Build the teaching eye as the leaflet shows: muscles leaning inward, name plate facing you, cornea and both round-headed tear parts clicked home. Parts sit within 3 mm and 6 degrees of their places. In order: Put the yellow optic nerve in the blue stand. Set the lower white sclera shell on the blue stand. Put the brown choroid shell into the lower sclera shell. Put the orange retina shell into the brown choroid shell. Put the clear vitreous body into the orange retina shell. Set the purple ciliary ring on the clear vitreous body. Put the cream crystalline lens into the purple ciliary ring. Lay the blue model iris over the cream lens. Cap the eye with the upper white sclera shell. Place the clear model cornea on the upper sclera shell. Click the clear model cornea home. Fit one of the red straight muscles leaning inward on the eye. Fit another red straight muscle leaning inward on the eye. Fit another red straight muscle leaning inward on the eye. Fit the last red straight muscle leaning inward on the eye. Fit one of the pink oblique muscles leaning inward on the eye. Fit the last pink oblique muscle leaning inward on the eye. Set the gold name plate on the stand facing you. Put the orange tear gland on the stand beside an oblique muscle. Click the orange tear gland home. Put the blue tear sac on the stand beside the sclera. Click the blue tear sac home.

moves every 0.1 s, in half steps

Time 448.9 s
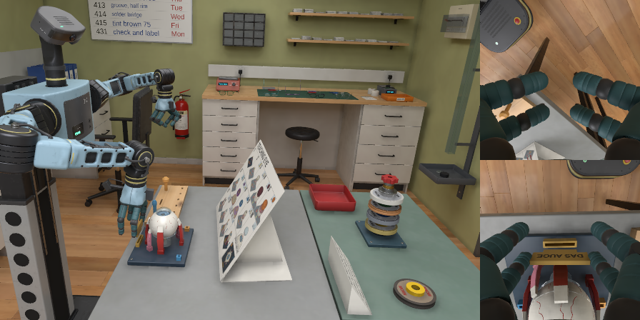C520 R425639490486599501501500600061t519461631i519539631m481540631r481460631e381565437 L421608643500600500565500576020t519518609i519482609m481482609r481518609e360570686

R497534499r500511499
R497530499m500490499
R497522499
R497518499
R498518501
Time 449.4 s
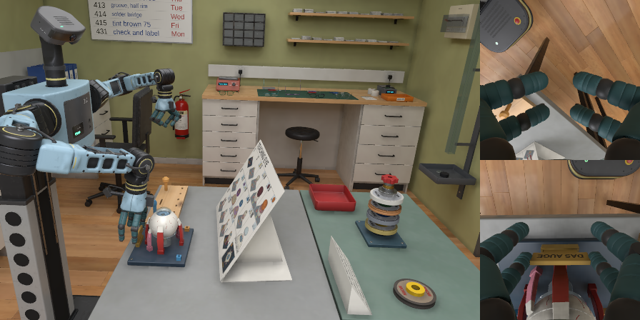C520 R425645490486599501500500600061t519461631i519539631m481540631r481460631e382566437 L421607643500600500565500576020t519518609i519482609m481482609r481518609e360570686

Rr500511499
R500508500m500489499
hold
hold
hold
Rt500494500i500506500m500495500r500506499
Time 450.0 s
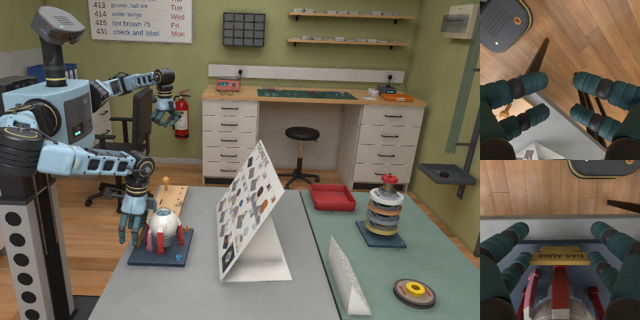C520 R425646490486599500500500600062t519461631i519539631m481540631r481460631e382566438 L421607643500600500565500576020t519518609i519482609m481482609r481518609e360570686

Rt500493500i500507500m500497500r500504499
Rm500498500r500503500
Rm500498500r500502500
Rm500499500r500501500
Rm500500501r500501500
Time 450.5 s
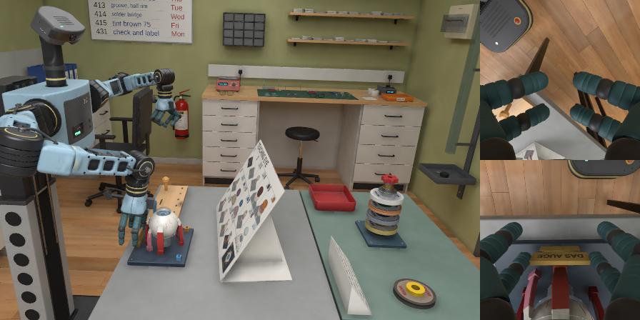C520 R425646490486599501500500600075t519454631i519545631m481541631r481459631e382566438 L421607643500600500565500576020t519518609i519482609m481482609r481518609e360570686

Rm500501500r500500501
Rm500501500r500499500
Rm500502500r500498500
Rm500503500r500497500
Rm500503500r500497500
hold
Rr500498500
R497496499
R497478499m500501500
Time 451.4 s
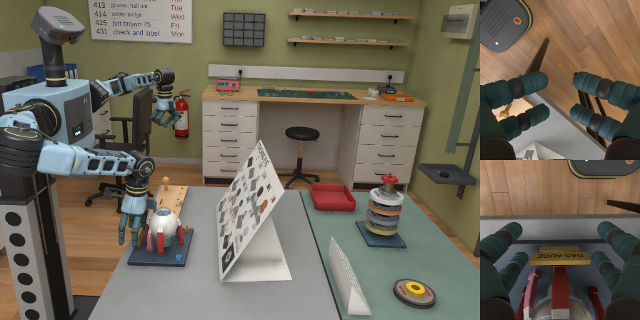C520 R425646490486599501500500600075t519454631i519545631m481545631r481455631e382566438 L421607643500600500565500576020t519518609i519482609m481482609r481518609e360570686

R498456504t500506500i500494500m500495500r500506500
R498432527t500512500i500488500m500489500r500512500e504476502
R498420558501500497500t500512500i500488500m500489500e528466518
R501428603500500496500t500512500i500488500m500489500r500512500
R503446642499500494500t500507500m500492500
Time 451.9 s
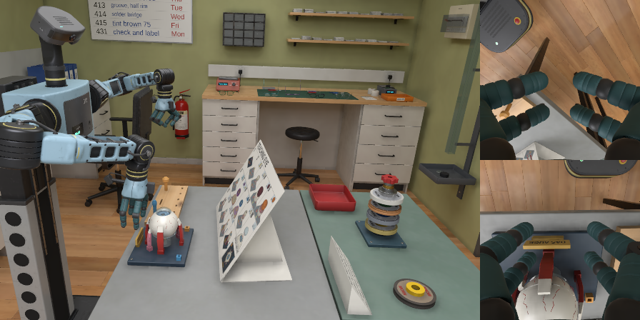C520 R425635496487599501501500600050t519468631i519534631m481534631r481466631e385562439 L421607643500600501565500576020t519518609i519482609m481482609r481518609e360570686

R503466668500500493500t500504499i500494499m500494499r500506499
R502480682500498493500t500504500i500496500m500495500r500505500e624466612
R504486688502498492500m500496499r500504499e620472633
R507490689502498492500t500506499i500492499m500491498r500509498e610476646
R512492690504500491500t500502500i500497500m500497500r500503500e595486657
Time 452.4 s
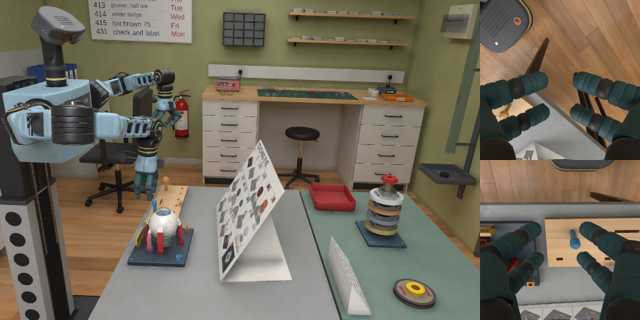C520 R427630530492600499500501600035t519475631i519526631m481526630r481475630e407556460 L421608643500600501565500576020t519518609i519482609m481482609r481518609e360570686

R517492690504500491500t500505499i500492499m500492499r500508499e579494665
R523490688504500491500t500498501i500502501m500502501r500497501e562500668
R530488684504498491500e544506670
R532490669504498491500e528512659
R532496650t500499500e513516642
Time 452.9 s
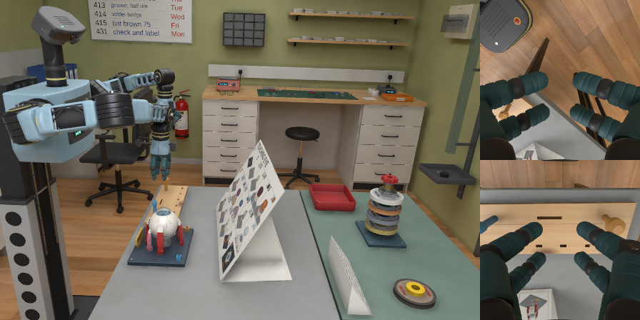C520 R432628562497600499499501600033t519475631i519525631m481524631r481476631e420555492 L421608644500600501565500576020t519518609i519482609m481482609r481518609e360570686

R525504616503500493500
R518512583
R511512548
hold
hold
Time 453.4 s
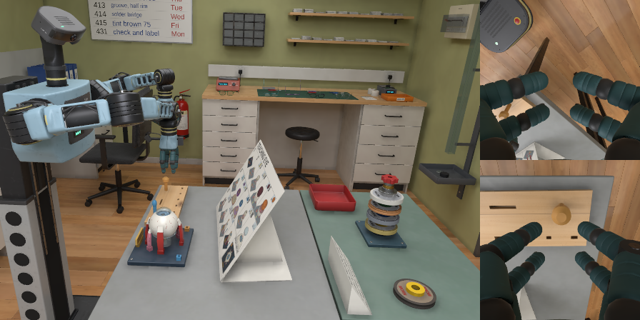C520 R436629581499600499499501600035t519475631i519526631m481525631r481475631e420558508 L421608644500600500565500576020t519518609i519482609m481482609r481518609e360570686

hold
hold
R499516498
R499534498502500499500
R499550498
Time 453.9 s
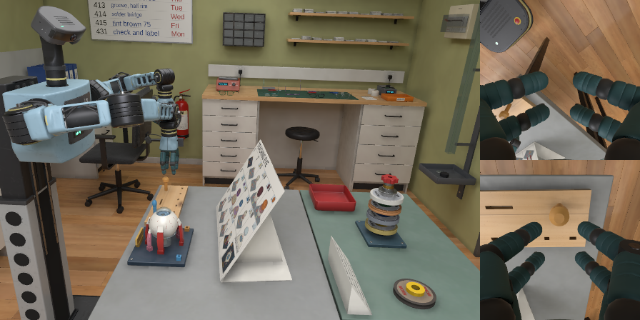C520 R436631582500600500499500600035t519475631i519526631m481525631r481474631e420559509 L421608644500600500565500576020t519518609i519482609m481482609r481518609e360570686

R499556498
R499550498
R499538498
R496524498
hold
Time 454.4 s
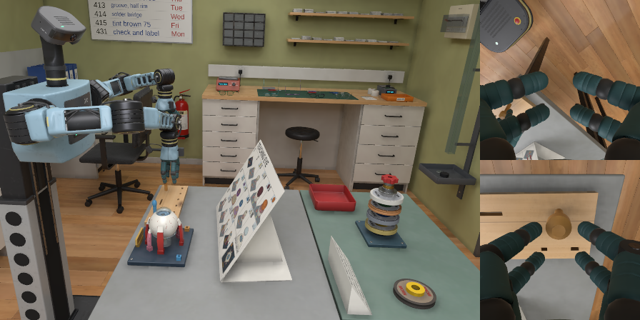C520 R437640582500600500499500600035t519475631i519526631m481525631r481474631e420564510 L421608644500600500565500576020t519518609i519482609m481482609r481518609e360570686

R496504498
Rt500505500i500494500m500495500r500505500
hold
Rt500505500i500494500m500495500
Rt500502500i500498500m500498500
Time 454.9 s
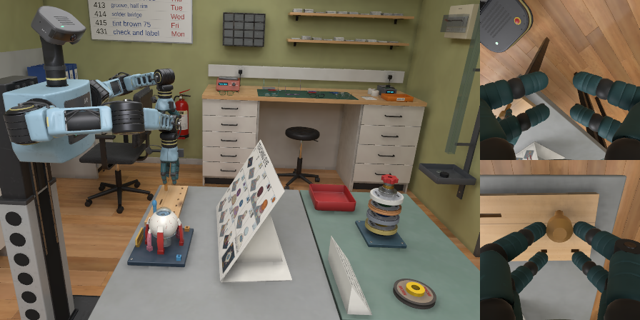C520 R436641582500600500499500600026t519479631i519521631m481521631r481478631e420564510 L421608644500600500565500576020t519518609i519482609m481482609r481518609e360570686

Rt500506498i500490497m500491498r500509498
Rt500513495i500480492m500481493r500519493
Rt500519492i500471486m500473487r500527487
Ri500473487m500480490r500520490
Rt500516494i500475489m500490495r500510495
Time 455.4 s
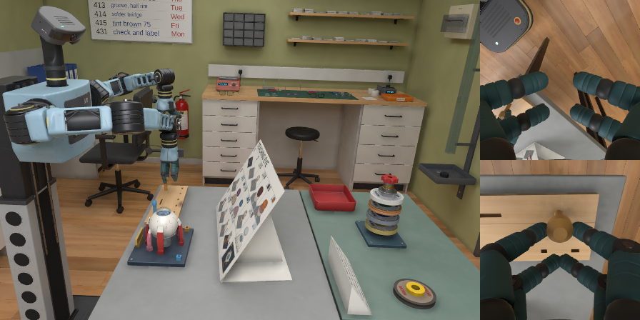C520 R436641582500600500499500600020t519482630i519518631m481505626r481494626e420564510 L421608644500600500565500576020t519518609i519482609m481482609r481518609e360570686

Rt500512496i500480492m500496498r500504498
Rt500506499i500489497m500504502r500496502
Rt500504500i500492498m500506503r500494503
Ri500492498m500506503r500494503
Ri500493498m500505502r500495502
Rt500504499i500494498m500504501r500496501
R499496498
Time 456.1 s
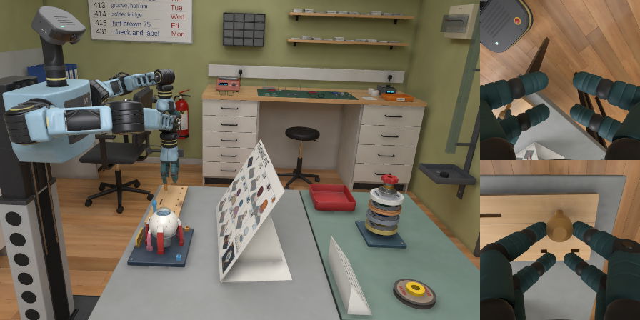C520 R436641582500600500499500600022t519481631i519519631m481512629r481487629e420564510 L421608644500600500565500576020t519518609i519482609m481482609r481518609e360570686

R499484498
R498468497
R501448490e498470489
R505434478
R519430448
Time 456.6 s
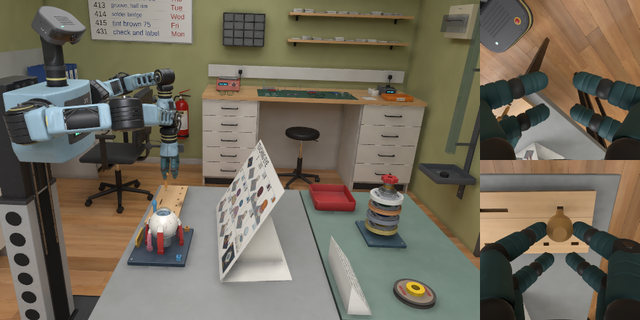C520 R437636581500600500499500600022t519481631i519519631m481514629r481485629e420561508 L421608644500600500565500576020t519518609i519482609m481482609r481518609e360570686

R532436414
R545452383
R552472364e489484384
R555486353500500500500t500505499i500492498m500498500r500501500e483488386
R555494350t500506498i500491497r500502499e477496387
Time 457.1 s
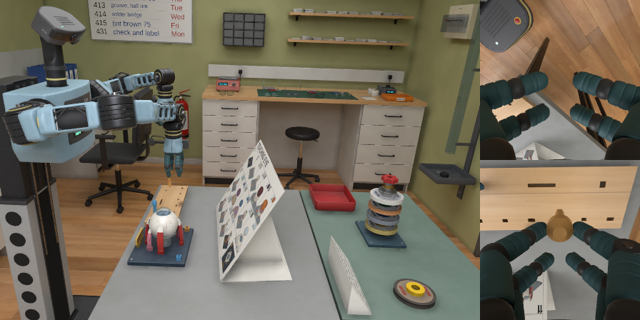C520 R445626561501600501499499600022t519481631i519519631m481514629r481486629e419556489 L421608643500600500565500576020t519518609i519482609m481482609r481518609e360570686

R554500349500502500500m500497499r500503499e471498393
R554502349m500499500r500502500
R556504348t500504499i500493498m500501500r500499501
R557504349t500503499i500494498m500502500r500498501
R560504350i500495499m500503501r500497501
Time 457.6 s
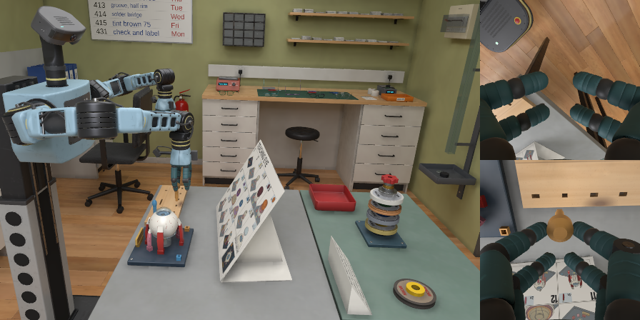C520 R455626535501600502500498600021t519481631i519519631m481512629r481487629e413557469 L421608643500600500565500576020t519518609i519482609m481482609r481518609e360570686

R557504354500500500500t500502499m500503501r500497501e466512438
R553514366t500504499i500493498m500500501r500499500e472514451
R545524387t500506498i500490497m500497499r500503499e478516464
R531536422t500508498i500488496m500494498r500506498e491522482
R517542456t500507498e499520494
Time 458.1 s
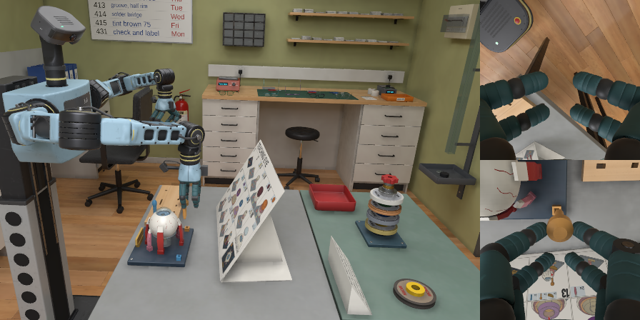C520 R466629510500600502500498600021t519481631i519519631m481513630r481486629e408560460 L421608643500600500565500576020t519518609i519482609m481482609r481518609e360570686

R506532480t500506498i500490497m500498499r500502499
Rt500503499i500494498m500504501r500496501
hold
hold
R499500498
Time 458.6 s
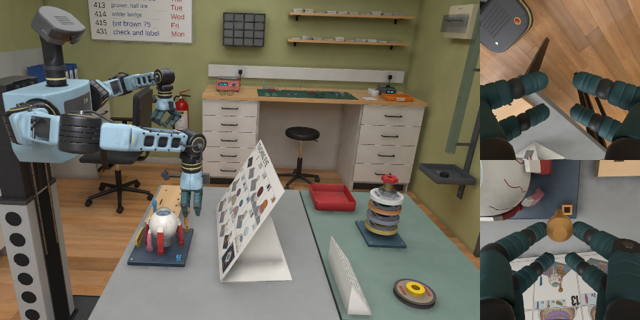C520 R468634506500600502500498600022t519481631i519519631m481513629r481486629e408562459 L421608643500600500565500576020t519518609i519482609m481482609r481518609e360570686

hold
Rt500504499i500493498r500501500
R498500501i500492498m500499500
R497502511500504500500
R497504521500506500500
R498506520i500493498
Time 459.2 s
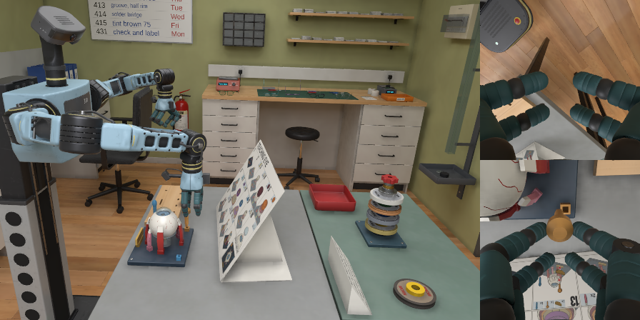C520 R468634507500600502501498600022t519481631i519519631m481513629r481486629e408562460 L421608643500600500565500576020t519518609i519482609m481482609r481518609e360570686

R498508513i500494498m500501500r500499500
R499508506
R498508501
R497506499
R497506499
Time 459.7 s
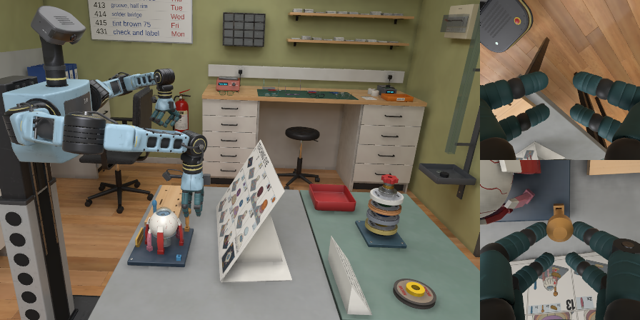C520 R468636509500600502503498600022t519481631i519519631m481514629r481486629e409563461 L421608643500600500565500576020t519518609i519482609m481482609r481518609e360570686

R497508499
R497510499
hold
hold
R499502498
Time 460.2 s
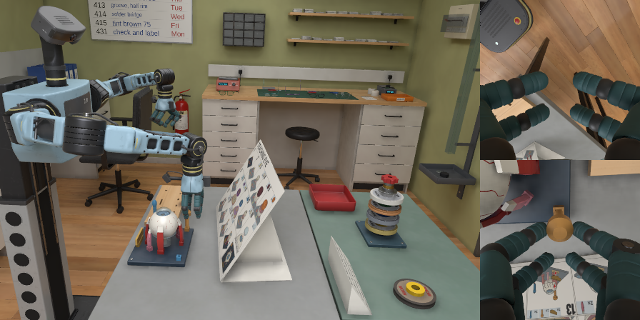C520 R468637509500600502503498600022t519481631i519519631m481514630r481486629e410563461 L421608643500600500565500576020t519518609i519482609m481482609r481518609e360570686

hold
hold
hold
R497500499
R497502499t500503499i500495498m500499500
Rt500501500i500498500m500499500
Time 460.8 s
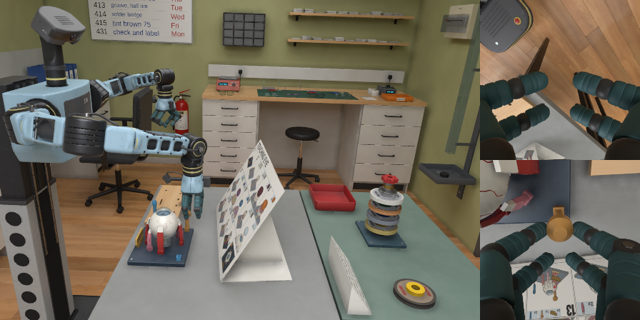C520 R468638509500600502503498600022t519481631i519519631m481514629r481486629e410564461 L421608643500600500565500576020t519518609i519482609m481482609r481518609e360570686

Rt500499500i500501500m500501500r500499500
Rt500497500i500503500m500504500r500496500
Rt500495500i500505500m500506500r500494500
hold
R498500497t500498500m500506501r500495501
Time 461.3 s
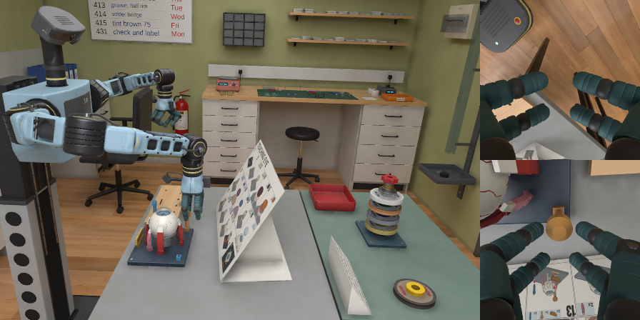C520 R468638509500600502503498600032t519476631i519524632m481519630r481480629e410564461 L421608643500600500565500576020t519518609i519482609m481482609r481518609e360570686

Rm500505501r500496501
Rm500505501r500496501
R497500499
hold
hold
R497486499t500505500i500494500m500496501r500504501
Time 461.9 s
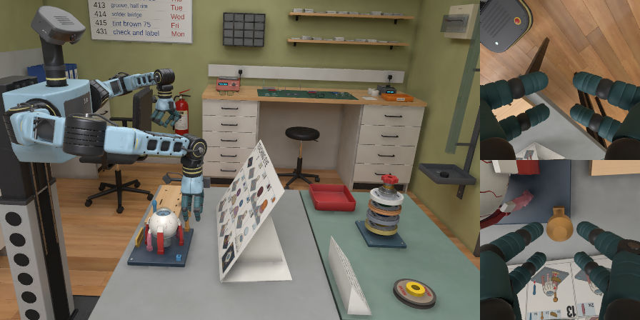C520 R468638509500600502503498600032t519476631i519525632m481524631r481476631e410564461 L421608643500600500565500576020t519518609i519482609m481482609r481518609e360570686

R497474499497500499500
R497464499t500505500i500494499m500496500r500504500
R497464499t500505500i500493500m500495500r500505500
R497472499498500501500t500505500m500494500r500505500
Rt500505500i500495500r500505500
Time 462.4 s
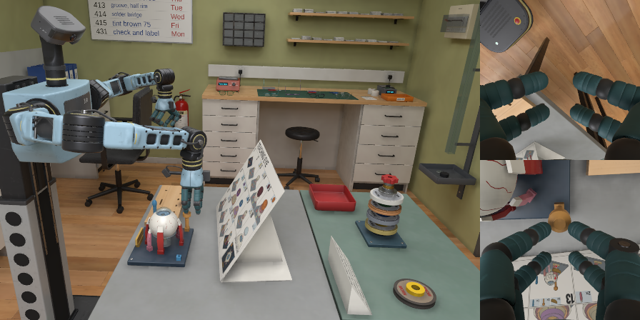C520 R468633509500600500503500600014t519484631i519515632m481517631r481483631e409562461 L421608643500600500565500576020t519518609i519482609m481482609r481518609e360570686

Rt500505500i500494500m500495500r500505500
Rt500505500i500494500m500494500r500505500
Rt500505500i500494500m500494500r500505500
Rt500505500i500494500m500494500r500505500
Rt500505500i500494500m500494500r500505500
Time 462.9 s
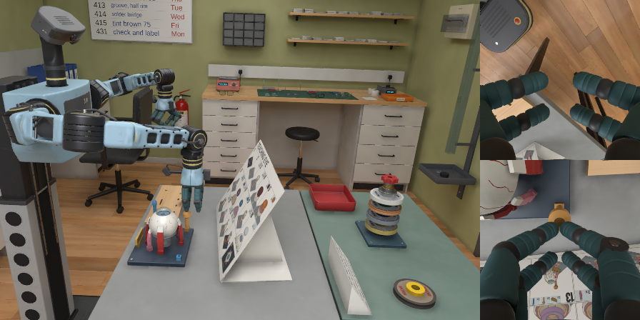C520 R468632509500600500503500600000t519492631i519507632m481509631r481490631e409561461 L421608643500600500565500576020t519518609i519482609m481482609r481518609e360570686

R497500499t500505500m500495500r500505500
R497506499i500497499m500496500r500505500
R497512499t500507497i500489495m500491496r500509496
R499516498t500504498i500493497m500494498r500505498
R500518496t500504498i500494497
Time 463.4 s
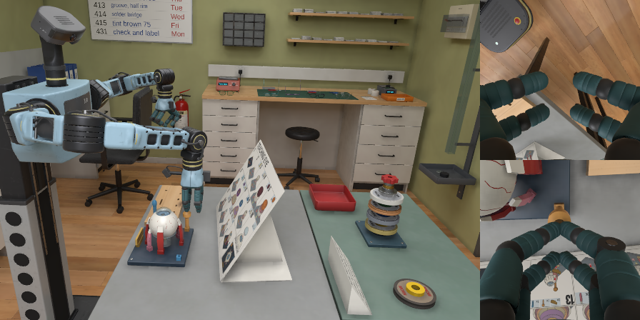C520 R468633509500600500503500600000t519495631i519506632m481506632r481493631e409562461 L421607643500600500565500576020t519518609i519482609m481482609r481518609e360570686

R501520497t500504499i500493497m500494498r500505498
R501526497t500506498i500487495m500490496r500509496
R502532496m500490495e503506505
R502536496
hold
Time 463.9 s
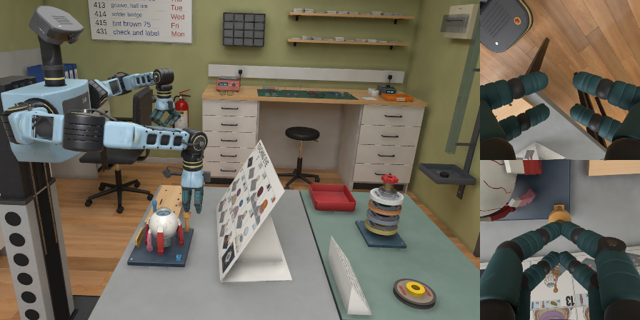C520 R468634509500600500502500600000t519495631i519507632m481505631r481493631e410562462 L420607644500600500565500576020t519518609i519482609m481482609r481518609e360569686

R502536496
hold
hold
R500516496t500506498i500488495m500492496
R496498498t500501499i500494496m500497497r500504497
R493472500t500492500i500505498m500508499r500494499
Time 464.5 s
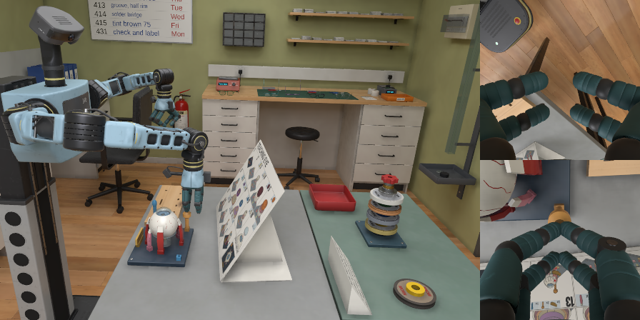C520 R468634509499600500502500600000t519495630i519507632m481505631r481493631e410562463 L420608644500600500565500576020t519518609i519482609m481482609r481518609e360570686

R485446507t500485501i500513499m500514500r500487500
R455432530i500514500m500514500r500487500
R417438556499498498500e484466486
R387464580499496498500t500497500r500496500e489468493
R373488591m500502500e497476502
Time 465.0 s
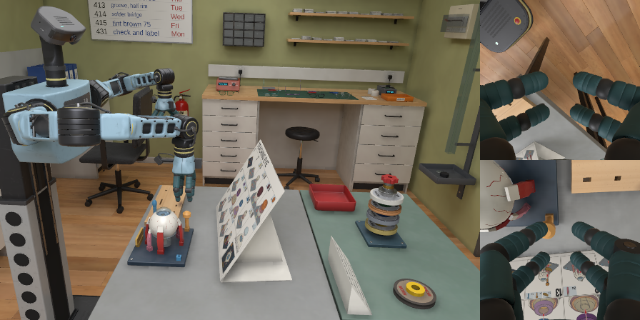C520 R461625514500600500502500600023t519480631i519520631m481519631r481480631e407557460 L421607643500600500565500576020t519518609i519482609m481482609r481518609e360570686

R374510590501496502500e504486510
R385520581501496502500
R410526563
R436528545
R463522523
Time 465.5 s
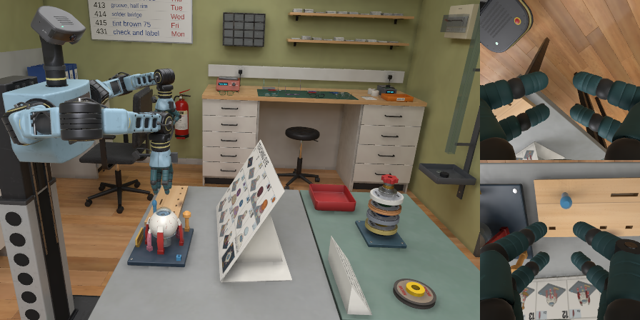C520 R439627530501600499500501600025t519479631i519521631m481520631r481480631e409555462 L421607644500600500565500576020t519518609i519482609m481482609r481518609e360570686

R480514510
hold
hold
hold
R497500499
R497504499
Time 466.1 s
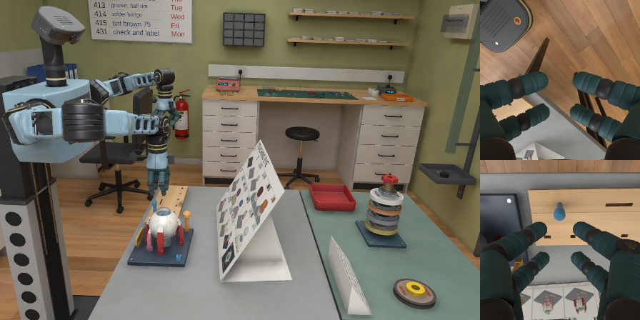C520 R437629532500600500500500600025t519479631i519521631m481520631r481480631e409556463 L421608643500600500565500576020t519518609i519482609m481482609r481518609e360570686

R497518499
R497534499500498500500
R498550497
R498556497
R499552498
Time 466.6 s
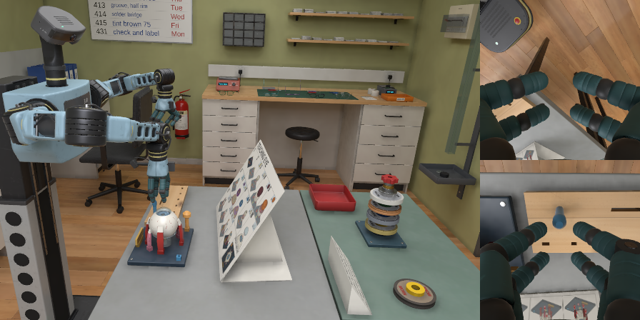C520 R437637532500600500499500600025t519479631i519521631m481520631r481480631e410559463 L421608643500600500565500576020t519518609i519482609m481482609r481518609e360570686

R497542499
R497526499
hold
hold
Rt500506500i500495500m500496500r500504500
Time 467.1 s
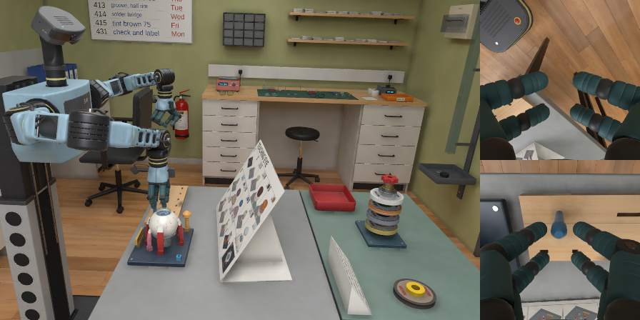C520 R437641532500600500499500600025t519480631i519521631m481520631r481480631e411562464 L421608643500600500565500576020t519518609i519482609m481482609r481518609e360570686

hold
Rt500505500i500495500m500496500r500504500
Ri500496500m500496500r500504500
Rt500505498i500494498m500494498r500506498
Rt500511495i500485494m500486494r500514494
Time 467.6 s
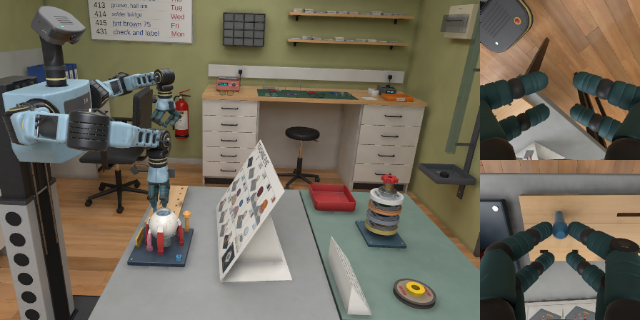C520 R437641532500600500499500600012t519486631i519515631m481513630r481487630e411562464 L421608643500600500565500576020t519518609i519482609m481482609r481518609e360570686

Rt500516493i500478489m500479490r500521490
Rm500483492
Ri500478489r500512494
Rt500512495i500480491m500490495r500510495
Rt500509497i500484494m500494498r500506498
Rt500505499i500491497m500501501r500499501
Rt500504499i500493498m500503501r500497501
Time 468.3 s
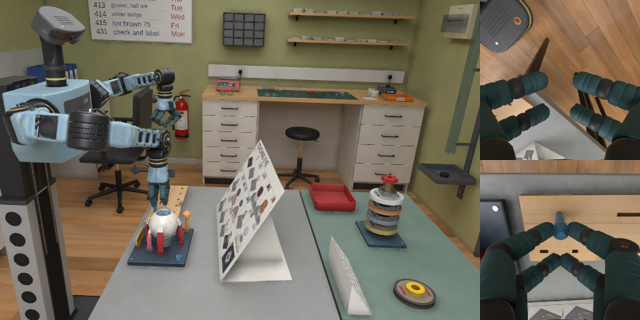C520 R437641532500600500499500600011t519487631i519514631m481507628r481494628e411562464 L421608643500600500565500576020t519518609i519482609m481482609r481518609e360570686

R499496498t500503499i500495498m500503501r500497501
R499484498t500503499i500496498m500504501r500496501
R498470497e495484496
R500450493m500502501r500498501e490472492
R503432486i500493498m500500501r500500501
